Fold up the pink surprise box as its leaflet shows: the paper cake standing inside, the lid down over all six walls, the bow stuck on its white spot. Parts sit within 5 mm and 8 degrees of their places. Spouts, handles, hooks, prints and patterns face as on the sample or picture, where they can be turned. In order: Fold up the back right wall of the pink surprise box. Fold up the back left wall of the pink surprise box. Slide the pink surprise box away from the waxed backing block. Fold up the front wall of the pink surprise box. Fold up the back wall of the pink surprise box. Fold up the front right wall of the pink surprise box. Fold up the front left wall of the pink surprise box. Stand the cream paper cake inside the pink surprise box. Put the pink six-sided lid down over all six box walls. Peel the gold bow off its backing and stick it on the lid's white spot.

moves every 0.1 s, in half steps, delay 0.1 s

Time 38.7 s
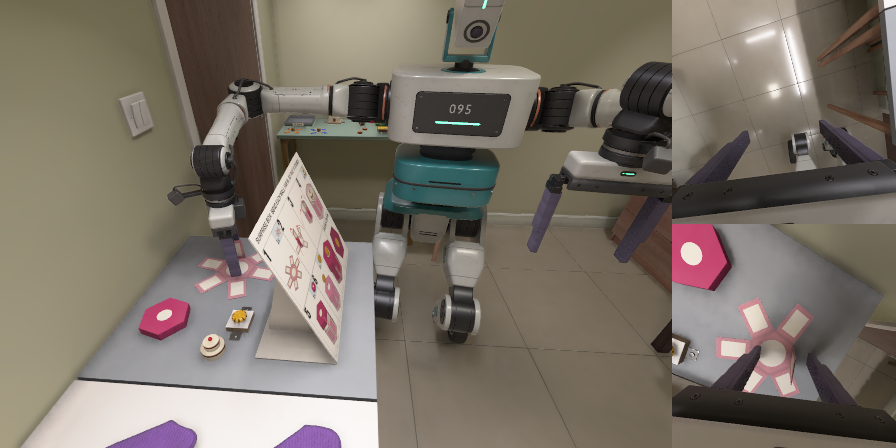C533 R437624401499600503476497597085e440545473 L604587358500600500402500522128e674530383

R498434509498500498500
R500436508498500498500
R499446506498500500540
R498468498498510500540
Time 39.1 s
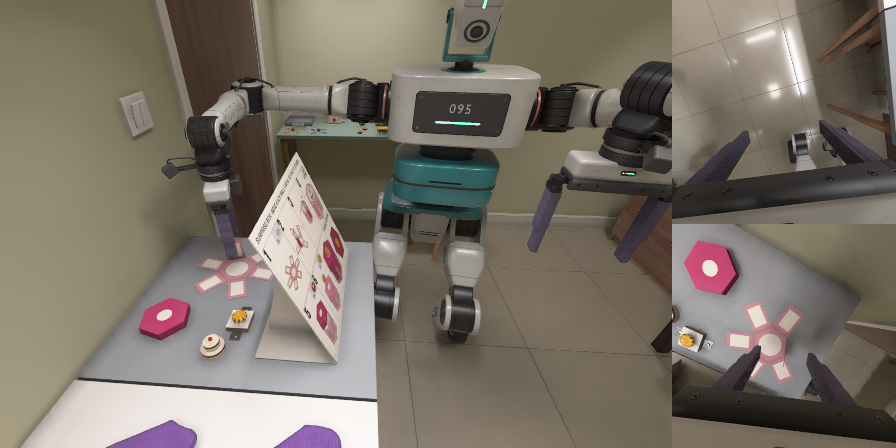C533 R436610403500600500476500597085e440545478 L604587358500600500402500522128e674530383

R496490491500520500540
R493500485502530500533
R492500483500536500500
R494500481500538500500
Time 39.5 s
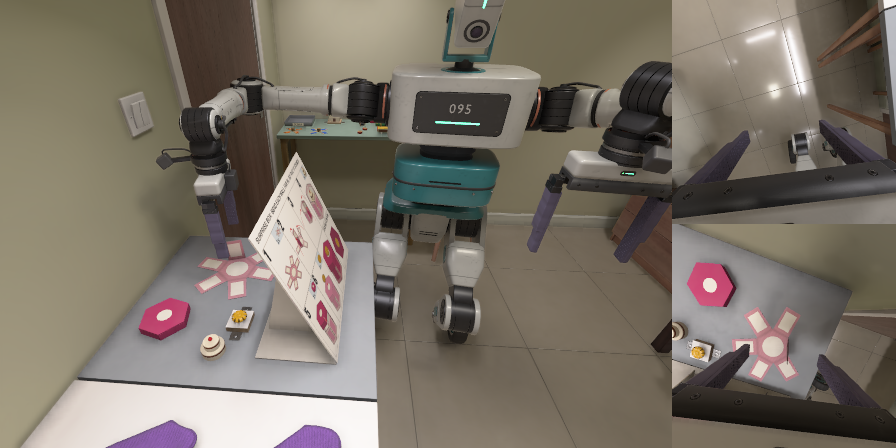C533 R435609400500600500496500600125e440544475 L604587358500600500402500522128e674530383

R494500481500538500500
R494500481500538500500e502486481
R492500481500538500500
R492498479498538500500
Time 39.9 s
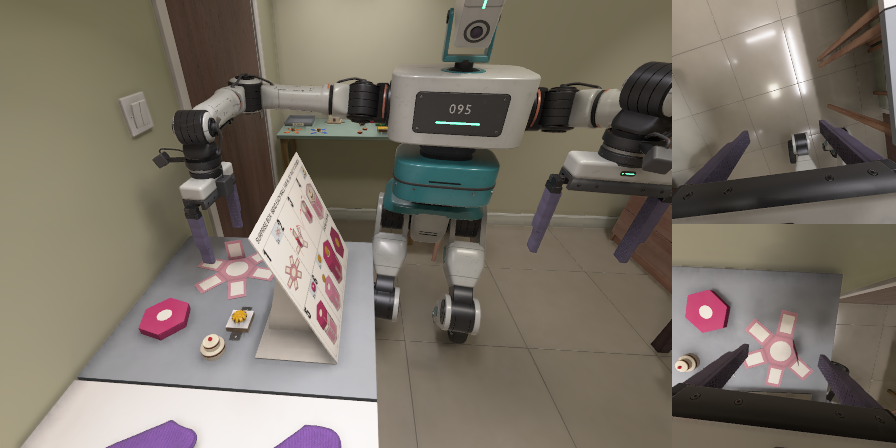C533 R433609396500600501526499597128e440541470 L604587358500600500402500522128e674530383

R494502483500538500500
R492500481500538500500
R492500481500538500500
R494500481500538502500
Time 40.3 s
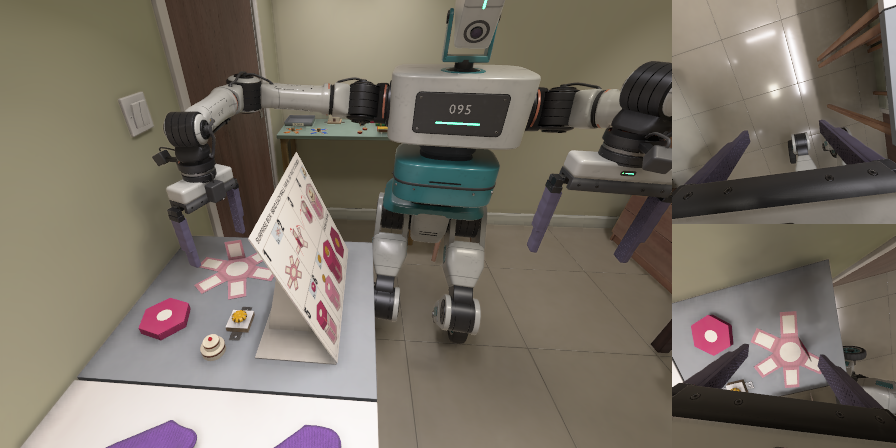C533 R432609392501600501553499585128e441540466 L604587358500600500402500522128e674530383

R492500483498536502500
R495498485498528500500
R496500489500520500500
R497500495500512500500
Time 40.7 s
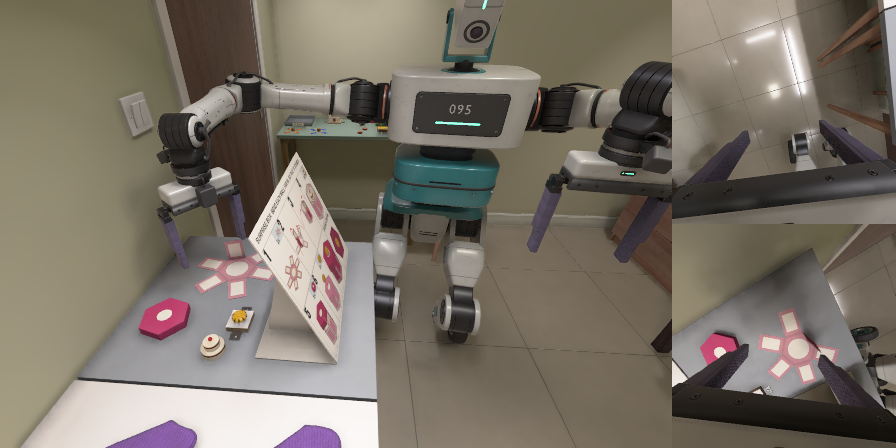C533 R431609389500600500570500571128e441539463 L604587358500600500402500522128e674530383

hold
hold
hold
hold
R502516500500500500497
